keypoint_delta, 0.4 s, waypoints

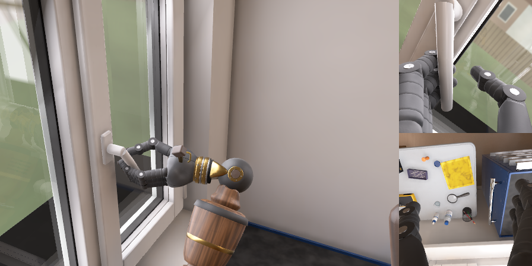R 756 630 368, 0 100 0, -91 0 42, 126, tips 0 -75 145, 23 74 147, 0 74 147, -23 74 147. L -141 495 832, -98 -7 17, 18 -52 84, 20, tips 0 16 145, 23 -25 149, 0 -21 148, -23 -19 147. Camera 1931, 1 46 89, 100 -2 0

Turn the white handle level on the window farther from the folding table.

R501501502500501500500501500 L508465519494526478504514518t500500500i500524493m500518496r500515496
